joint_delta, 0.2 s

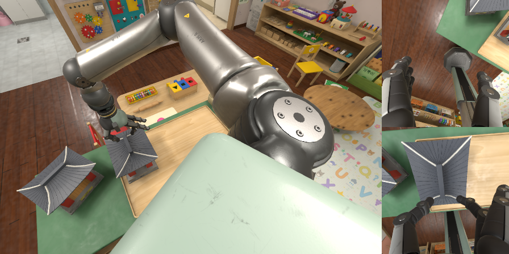R joints 101 34 -116 97 -71 6 -94, 538 -212 267, -2 -4 -100, -41 -91 5, 45, tips 0 -33 145, 23 99 133, 0 30 146, -23 96 135. L joints -28 133 38 132 -64 27 -107, 405 270 443, 0 0 -100, 0 -100 0, 126, tips 0 76 145, 23 -74 147, 0 -74 147, -23 -74 147. Torso joints 878. Base. Head -55 53. Camera 99 -60 836, 34 -49 -80, -82 -57 0

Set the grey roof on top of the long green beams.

R560528475597501518557505t500498500i500504497m500503500r500506495 L499501500499500500500500 B500500500
